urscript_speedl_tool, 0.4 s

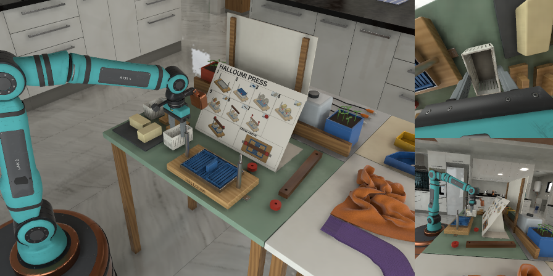R -117 843 1219, 1 100 0, -68 0 74, 57. Camera 913, 0 59 81, 100 0 0

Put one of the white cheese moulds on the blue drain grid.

speedl(in_tool([-0.095, -0.200, -0.106, -0.02, -0.23, -0.12]), a=5)
rq_move(146)
